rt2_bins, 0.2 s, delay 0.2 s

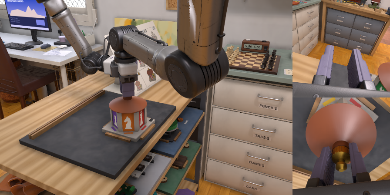R 296 131 160, 0 0 -100, -59 -80 0, 26. L 442 228 186, 37 -93 0, -93 -37 0, 26. Base. Camera -287 -407 513, 71 56 -43, 61 -79 -2

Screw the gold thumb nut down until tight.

0 128 128 128 128 128 128 209 128 128 128 128 128 128 185 128 128 128
